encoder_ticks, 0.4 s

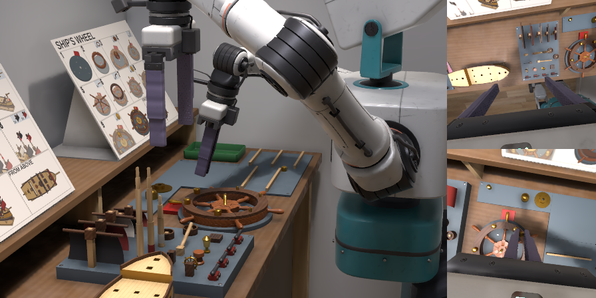R joints 100 40 -83 113 -92 95 -107, 461 -146 80, 25 0 -97, 0 -100 0, 14. L joints 155 46 -122 90 132 -110 39, 380 290 289, 0 0 -100, 0 -100 0, 128. Torso joints 214. Base. Camera 1 1392 584, 25 -93 -27, -97 -26 -1
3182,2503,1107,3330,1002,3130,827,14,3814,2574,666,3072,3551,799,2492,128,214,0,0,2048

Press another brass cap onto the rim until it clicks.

3184,2605,1110,3510,1033,3132,908,0,3813,2574,665,3073,3549,800,2492,128,214,0,0,2048
